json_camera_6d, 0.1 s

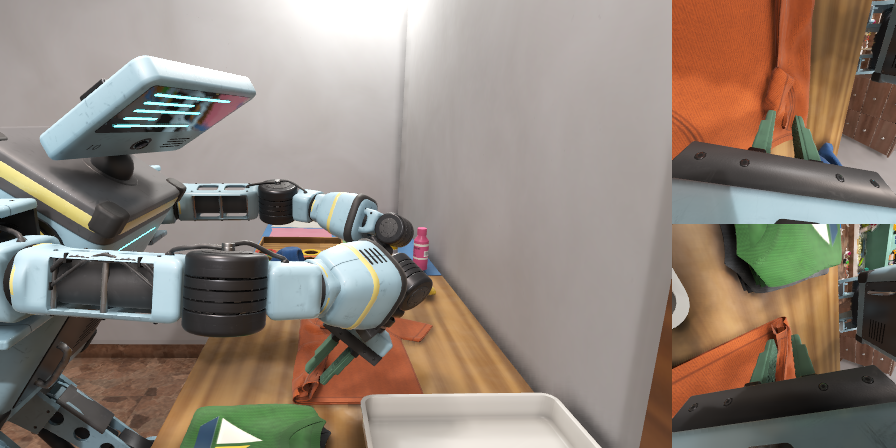R -28 246 755, -66 74 15, -75 -64 -17, 22. L 8 181 1018, -58 80 16, -80 -60 11, 24. Base. Camera 455, 2 -98 -22
{"right": {"position": [-0.028, 0.246, 0.755], "rotation": [0.030, 0.218, -0.975, -0.753, -0.637, -0.166], "gripper": 0.022}, "left": {"position": [0.008, 0.181, 1.018], "rotation": [-0.182, 0.064, -0.981, -0.795, -0.597, 0.109], "gripper": 0.024}, "base": [0.000, 0.000, 0.000]}

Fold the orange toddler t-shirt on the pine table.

{"right": {"position": [-0.018, 0.239, 0.754], "rotation": [0.031, 0.218, -0.975, -0.753, -0.637, -0.166], "gripper": 0.022}, "left": {"position": [0.018, 0.170, 1.017], "rotation": [-0.184, 0.065, -0.981, -0.795, -0.596, 0.109], "gripper": 0.024}, "base": [0.000, 0.000, 0.000]}
